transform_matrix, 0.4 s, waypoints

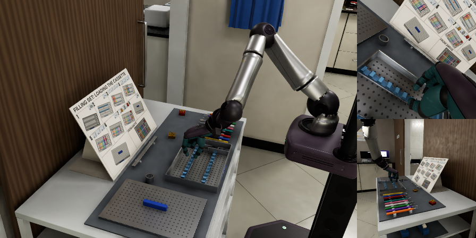R 457 323 919, 5 2 -100, 98 18 6, 7, tips 15 31 124, 16 63 125, 7 43 72, -10 41 65, -22 40 58. Base. Camera 58 1297 1646, 38 -79 -48, -89 -45 5
matrix: -0.181 0.982 0.055 0.457 0.984 0.180 0.017 0.323 0.006 0.057 -0.998 0.919; gripper: 0.007; thumb: 0.015 0.031 0.124; index: 0.016 0.063 0.125; middle: 0.007 0.043 0.072; ring: -0.010 0.041 0.065; little: -0.022 0.040 0.058
base: 0.000 0.000 0.000

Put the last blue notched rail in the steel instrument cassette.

matrix: -0.562 0.815 -0.141 0.453 0.827 0.552 -0.105 0.292 -0.008 -0.176 -0.984 0.925; index: 0.015 0.063 0.125; middle: 0.007 0.044 0.074; ring: -0.010 0.041 0.066; little: -0.021 0.039 0.060
